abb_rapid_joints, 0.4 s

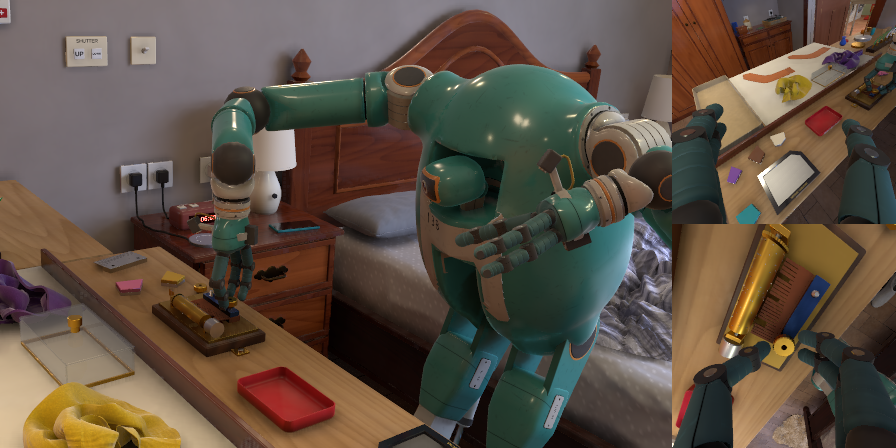R joints 80 57 -68 99 -98 84 27, 488 -185 68, 0 1 -100, -84 -54 -1, 30, tips 0 -24 145, 12 23 146, -12 23 147. L joints 12 58 34 133 -97 66 -102, 445 309 306, 76 -50 -41, -61 -78 -17, 126, tips 0 75 145, 12 -74 147, -12 -74 147. Torso joints 455. Base. Camera 1176 919 630, -61 -73 -31, -78 62 7
T_ROB_R: MoveAbsJ [80.5,57.3,-67.7,99.5,-98.3,84.0,26.8], vmax, fine, tool0;
T_ROB_R: g_MoveTo 29.9;
T_ROB_R: Set_thumb [0.0,-23.7,145.3];
T_ROB_R: Set_index [11.5,23.5,146.4];
T_ROB_R: Set_middle [-11.5,23.1,146.7];
T_ROB_L: MoveAbsJ [11.6,57.6,34.1,133.5,-97.3,66.4,-101.8], vmax, fine, tool0;
T_ROB_L: g_MoveTo 126.1;
T_ROB_L: Set_thumb [0.0,75.1,145.4];
T_ROB_L: Set_index [11.5,-74.1,146.5];
T_ROB_L: Set_middle [-11.5,-74.1,146.5];
Set_torso [454.8];
Set_base [0.0,0.0,0.0];

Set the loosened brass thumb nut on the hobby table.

T_ROB_R: MoveAbsJ [78.8,57.0,-65.7,99.5,-99.6,84.8,81.8], vmax, fine, tool0;
T_ROB_R: g_MoveTo 30.5;
T_ROB_R: Set_thumb [0.0,-24.0,145.4];
T_ROB_R: Set_index [11.5,23.5,146.9];
T_ROB_R: Set_middle [-11.5,23.8,146.9];
T_ROB_L: MoveAbsJ [11.6,57.6,34.0,133.4,-97.4,66.3,-101.9], vmax, fine, tool0;
